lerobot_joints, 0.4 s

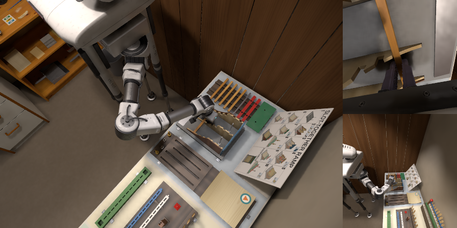R joints 49 99 -106 127 -89 64 -20, 604 112 16, -2 15 -99, -99 -11 0, 11. Torso joints 645. Base. Camera 871 -258 1106, -35 20 -91, 67 74 -9
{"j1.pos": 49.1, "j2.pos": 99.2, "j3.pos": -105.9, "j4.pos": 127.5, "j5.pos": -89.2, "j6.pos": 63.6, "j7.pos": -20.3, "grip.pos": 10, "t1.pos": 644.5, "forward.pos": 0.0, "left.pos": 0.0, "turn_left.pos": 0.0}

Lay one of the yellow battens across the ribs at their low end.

{"j1.pos": 49.3, "j2.pos": 99.1, "j3.pos": -106.0, "j4.pos": 127.7, "j5.pos": -89.6, "j6.pos": 63.3, "j7.pos": -20.1, "grip.pos": 24, "t1.pos": 644.4, "forward.pos": -0.1, "left.pos": 0.0, "turn_left.pos": 0.0}
